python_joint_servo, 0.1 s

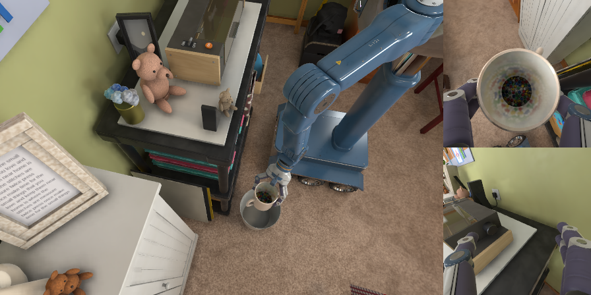R joints 144 36 102 81 -39 -48, 669 -237 1119, 68 66 -32, 68 -73 -7, 126, tips 0 -75 146, 12 74 147, -12 74 147. L joints 86 47 99 12 46 99, 325 569 663, 22 53 -82, 92 -40 -1, 82, tips 0 51 146, 12 -48 146, -12 -48 146. Torso joints 759. Camera 416 863 1628, 12 -42 -90, -97 -24 -2
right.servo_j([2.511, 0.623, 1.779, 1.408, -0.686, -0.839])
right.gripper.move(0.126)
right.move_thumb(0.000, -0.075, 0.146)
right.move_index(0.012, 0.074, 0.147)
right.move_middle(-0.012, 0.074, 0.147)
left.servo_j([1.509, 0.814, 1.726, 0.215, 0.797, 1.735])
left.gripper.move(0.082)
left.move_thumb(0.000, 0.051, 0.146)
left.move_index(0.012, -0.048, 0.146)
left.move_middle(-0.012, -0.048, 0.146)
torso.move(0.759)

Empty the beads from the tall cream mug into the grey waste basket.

right.servo_j([2.511, 0.625, 1.778, 1.402, -0.688, -0.837])
left.servo_j([1.426, 0.779, 1.665, 0.107, 0.798, 1.817])
left.gripper.move(0.067)
left.move_thumb(0.000, 0.017, 0.141)
left.move_index(0.012, -0.021, 0.144)
left.move_middle(-0.012, -0.020, 0.143)
